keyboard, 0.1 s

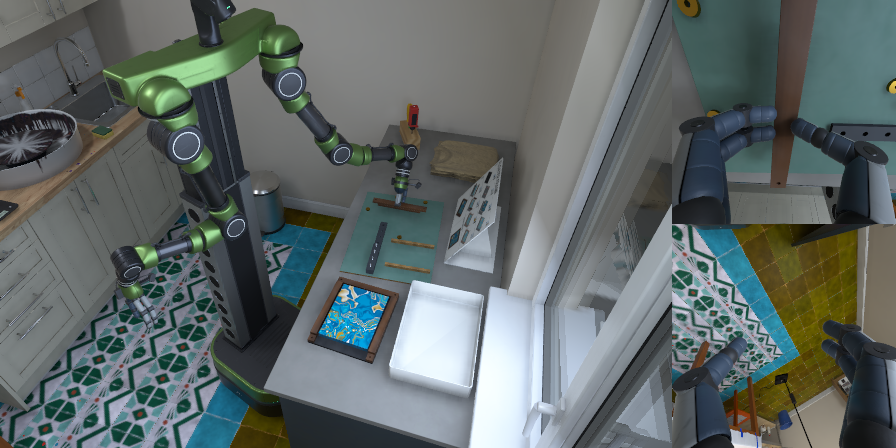R -662 1246 948, 17 94 -30, 75 -32 -58, 84, tips 0 -51 146, 12 50 147, -12 50 147. L 234 1378 1640, 0 100 0, -32 0 -95, 14, tips 0 16 129, 12 -16 131, -12 -16 131. Base. Camera 1443, -2 67 74, 100 3 0

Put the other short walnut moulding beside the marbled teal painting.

L> a6 r13 s8 q2 x14
